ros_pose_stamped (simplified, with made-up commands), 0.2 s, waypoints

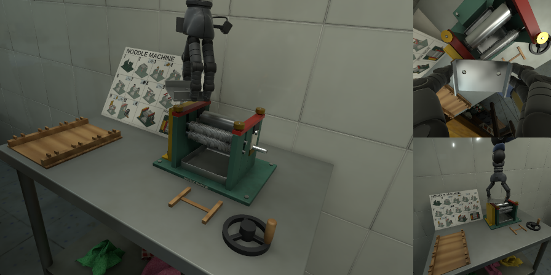R 700 -444 1042, -1 1 -100, -95 -32 1, 113, tips 0 -69 177, 15 66 178, -15 67 178. Camera 60 -482 1193, 91 -1 -42, 3 -100 8
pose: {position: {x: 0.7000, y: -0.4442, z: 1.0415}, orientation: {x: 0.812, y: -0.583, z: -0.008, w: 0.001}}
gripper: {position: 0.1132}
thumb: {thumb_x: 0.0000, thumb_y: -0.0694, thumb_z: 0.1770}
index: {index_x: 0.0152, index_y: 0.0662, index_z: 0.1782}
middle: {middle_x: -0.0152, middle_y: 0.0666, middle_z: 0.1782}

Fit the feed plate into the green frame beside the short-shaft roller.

pose: {position: {x: 0.7356, y: -0.4920, z: 1.0497}, orientation: {x: 0.882, y: -0.472, z: -0.002, w: 0.002}}
gripper: {position: 0.0982}
thumb: {thumb_x: 0.0000, thumb_y: -0.0331, thumb_z: 0.1751}
index: {index_x: 0.0152, index_y: 0.0362, index_z: 0.1772}
middle: {middle_x: -0.0152, middle_y: 0.0378, middle_z: 0.1781}
